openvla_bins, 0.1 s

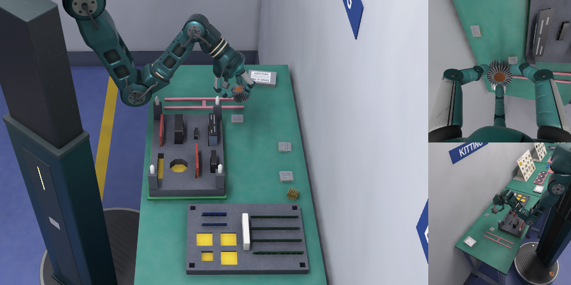R 73 -162 1780, 29 58 76, -79 -31 53, 44, tips 0 -30 152, 26 15 152, -27 16 152. Base. Camera 1351, 1 -70 -71

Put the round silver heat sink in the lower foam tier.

120 142 118 127 132 134 51 128 128 128 128 128 128 128 128 128 128 128 128
